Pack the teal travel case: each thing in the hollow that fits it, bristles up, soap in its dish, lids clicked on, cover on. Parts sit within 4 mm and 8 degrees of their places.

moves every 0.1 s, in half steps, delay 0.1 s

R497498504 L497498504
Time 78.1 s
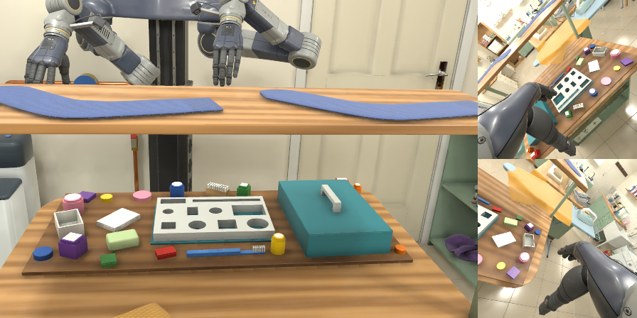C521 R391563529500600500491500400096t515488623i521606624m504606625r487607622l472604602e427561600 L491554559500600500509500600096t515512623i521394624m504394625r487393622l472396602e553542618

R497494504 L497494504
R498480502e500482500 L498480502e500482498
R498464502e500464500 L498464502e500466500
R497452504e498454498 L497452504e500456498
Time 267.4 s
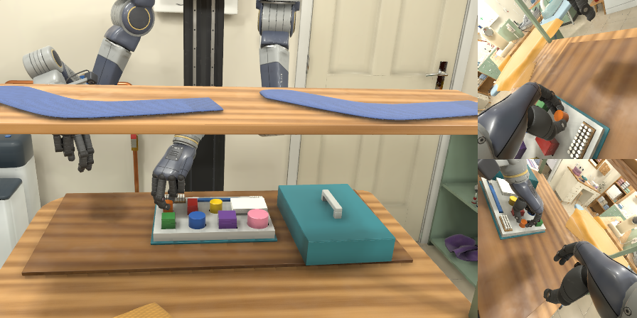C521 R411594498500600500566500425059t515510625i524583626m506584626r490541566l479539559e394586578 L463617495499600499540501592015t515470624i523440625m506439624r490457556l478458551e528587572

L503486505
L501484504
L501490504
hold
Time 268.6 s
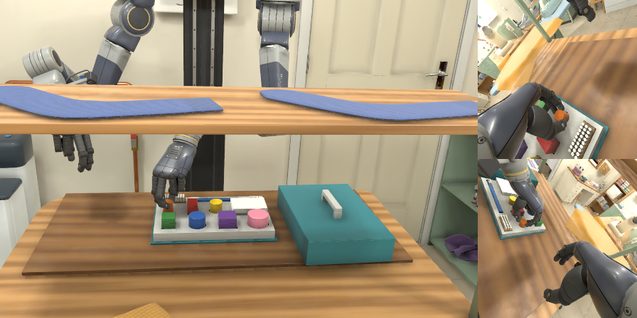C521 R411594498500600500566500425059t515510625i524583626m506584626r490541566l479539559e394586578 L463616495500600500540500592017t515471624i524439625m506438625r490457556l478458551e528587572

L502494502t500503500i499496500m500497500
L506484503t500504500i500496500m500496500
L518462501498504500500t500508500i500489500m500490500r500500503l501502502
L535444500500510500500i500491500m500492500r500501504l500501503
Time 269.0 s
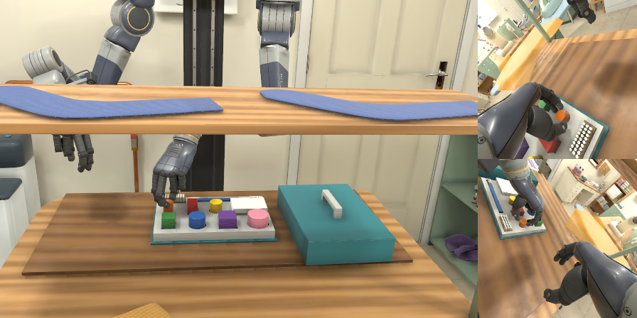C521 R411594498500600500566500425059t515510625i524583626m506584626r490541566l479539559e394586578 L464614495500600500540500592025t515474624i523435626m506434625r490457556l478458551e528586572

L565446499500520500500i500494500r500502507l501502506
L594458498500528500500t500501500r500501504l500501505
L608474497500532500500r500499504l500501502e549504511
L610484497500534500500r500500502l500500502
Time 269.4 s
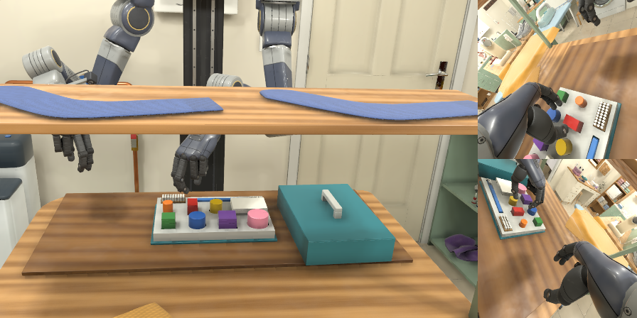C521 R411594498500600500566500425059t515510625i524583626m506584626r490541566l479539559e394586578 L480604494500600499555500584038t515480624i523427626m506427625r490459562l479461557e534587572

L612492497500534500500r500500502
L610496497500534500500
L610498497500534500500r500501501l500500501
L612500497502536500500r500501501
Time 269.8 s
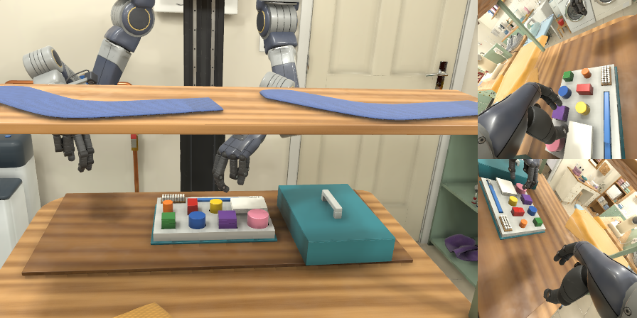C521 R411594498500600500566500425059t515510625i524583626m506584626r490541566l479539559e394586578 L504602493500600499574501567037t515479624i523427626m506427625r490459565l478460558e543587575

L612500497502536498500l501500501
L612500495500534498500r500500501
L612498497500534500500r500500501
L610498497500534500500
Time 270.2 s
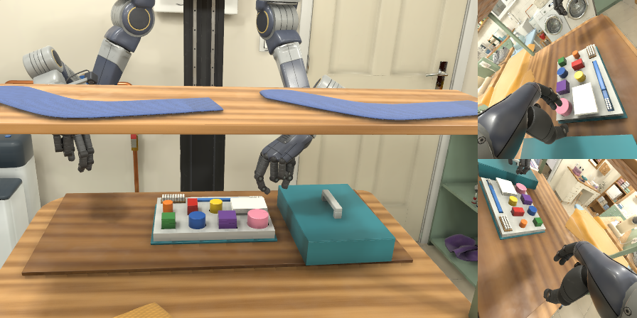C521 R411594498500600500566500425059t515510625i524583626m506584626r490541566l479539559e394586578 L532603492499600500591501542037t515479624i523427626m506427625r490460566l479461559e555581570

L608498497500534500500
L604500498500532500500
L587500499498526498500
L567498500498520498500
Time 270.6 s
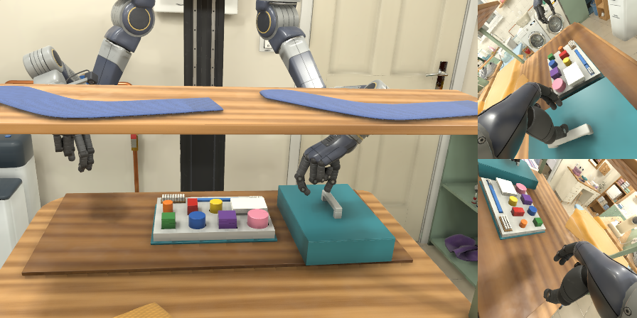C521 R411594498500600500566500425059t515510625i524583626m506584626r490541566l479539559e394586578 L552603491499600500598501522037t515479624i523427626m506427625r490460566l479461559e562573565

L536498500500512500500
hold
hold
L498498502500500498500
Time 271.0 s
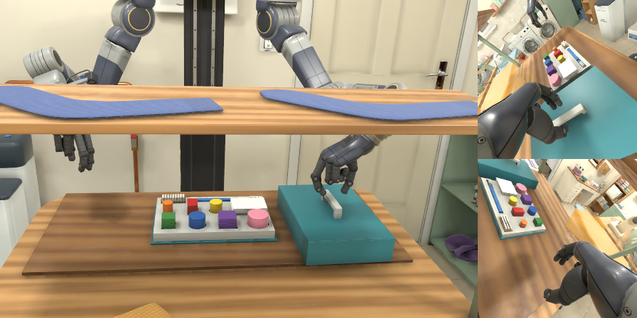C521 R411594498500600500566500425059t515510625i524583626m506584626r490541566l479539559e394586578 L559603490499600500599501515037t515479624i523427626m506427625r490460566l479461559e566568562

L500502502t500496500i500505500m500504500
L500524502t500488500i500512500m500512500
L498544502i500513500m500512500
L498534502t500489500i500509500m500512500
